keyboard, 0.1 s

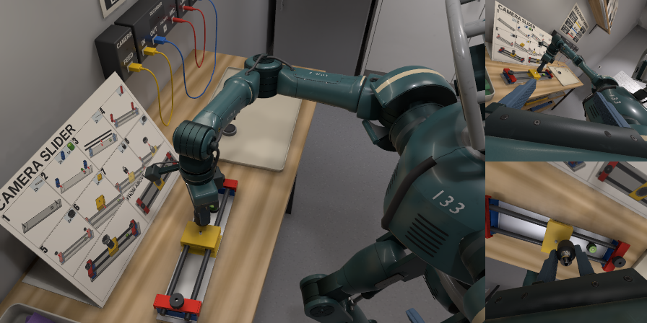R -83 696 535, 0 100 1, -34 -1 94, 32. L 150 485 177, -33 13 94, 84 -42 35, 110. Base. Camera 792, 0 71 70, 100 0 0

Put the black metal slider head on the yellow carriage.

R> a1 s2 x32
